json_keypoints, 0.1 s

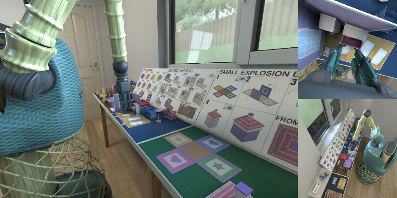R 429 23 68, 5 2 -100, 29 -96 0, 36. Camera 410 -790 304, 19 95 -24, 98 -20 -5
{"arm": {"points": [423.1, 21.2, 187.8, 420.4, 49.8, 68.0, 436.7, -3.6, 67.9]}}

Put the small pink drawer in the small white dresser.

{"arm": {"points": [427.9, 22.7, 187.7, 425.9, 49.5, 67.9, 441.1, -0.4, 67.8]}}
